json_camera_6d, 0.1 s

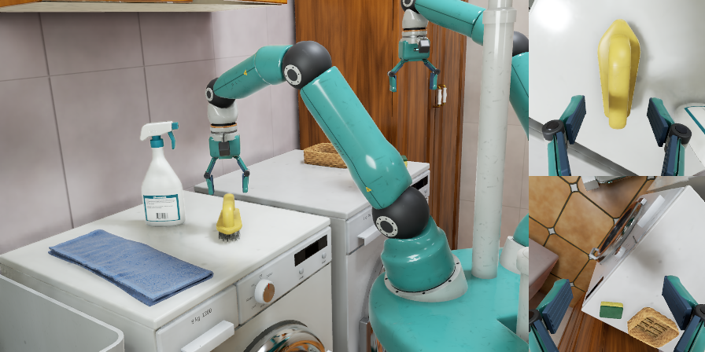R 403 -232 1428, 5 96 26, -100 6 -2, 96. L -88 31 1281, 5 96 26, -100 5 -1, 70. Camera 469, -5 -96 -26
{"right": {"position": [0.403, -0.232, 1.428], "rotation": [0.035, 0.261, -0.965, -0.998, 0.060, -0.020], "gripper": 0.096}, "left": {"position": [-0.088, 0.031, 1.281], "rotation": [0.021, 0.261, -0.965, -0.998, 0.055, -0.007], "gripper": 0.070}}

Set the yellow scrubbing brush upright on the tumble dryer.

{"right": {"position": [0.403, -0.232, 1.428], "rotation": [0.035, 0.261, -0.965, -0.998, 0.060, -0.020], "gripper": 0.096}, "left": {"position": [-0.089, 0.050, 1.285], "rotation": [0.029, 0.259, -0.965, -0.998, 0.058, -0.015], "gripper": 0.056}}
